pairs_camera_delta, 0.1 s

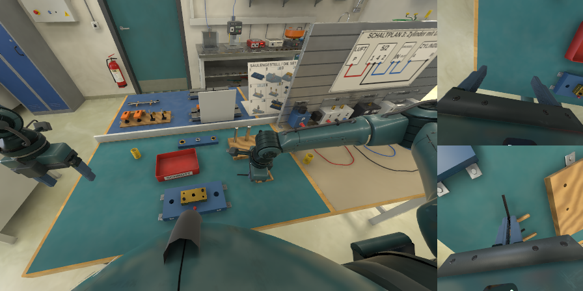R 126 112 562, -2 55 84, 4 -84 55, 4. L -429 98 424, 0 70 71, 98 -13 12, 95. Base. Head -10 45. Camera 519, 0 -71 -71

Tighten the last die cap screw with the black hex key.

R: position x=+35 y=+0 z=+14 rotation rx=+13.5 ry=-5.7 rz=-5.7 grip=-4 | L: position x=+0 y=+0 z=+0 rotation rx=-0.1 ry=+0.1 rz=-0.1 | base forward=+0 left=+0 turn_left=+0.0
